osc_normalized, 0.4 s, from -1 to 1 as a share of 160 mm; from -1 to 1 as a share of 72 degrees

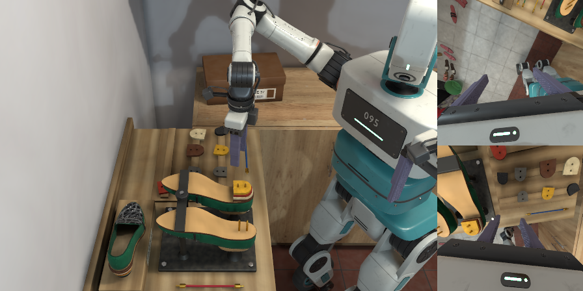R 412 -195 1030, 0 0 -100, -73 -68 -1, 56. L 322 301 1220, 0 0 -100, 0 -100 0, 128. Camera 908 565 1857, -37 -65 -66, -87 49 0

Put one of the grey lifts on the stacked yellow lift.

[0.029, -0.226, -0.200, 0.001, 0.001, -0.600, 0.07, 0.000, 0.000, 0.000, 0.000, 0.000, 0.000, -1.00]
